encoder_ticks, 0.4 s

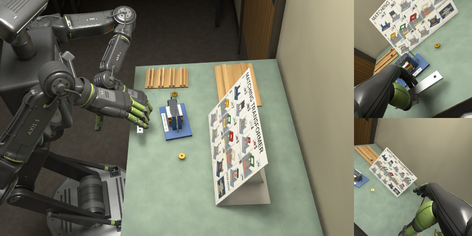R joints 36 115 14 108 117 -94 22, 287 -400 499, 0 0 -100, 100 0 0, 96, tips 15 -12 123, 21 106 124, 4 106 125, -13 107 122, -28 104 102. L joints 83 12 -107 127 38 -92 109, 336 -33 87, 0 1 -100, -98 19 0, 19, tips 15 -29 124, 24 -64 125, 6 -64 125, -10 -43 56, -22 -42 51. Torso joints 447. Base. Camera 341 -1033 1234, 9 64 -77, 97 -22 -6
2455,3351,2206,3275,3381,984,2298,96,15,-12,123,21,106,124,4,106,125,-13,107,122,-28,104,102,2991,2181,830,3490,2479,1002,3293,19,15,-29,124,24,-64,125,6,-64,125,-10,-43,56,-22,-42,51,447,0,0,2048

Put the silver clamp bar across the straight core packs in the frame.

2454,3352,2207,3274,3382,984,2298,96,15,-12,123,21,106,124,4,106,125,-13,107,122,-28,104,102,3090,2201,939,3401,2638,1006,3189,4,17,-43,120,23,-58,124,6,-57,123,-11,-44,55,-21,-42,51,447,0,0,2048
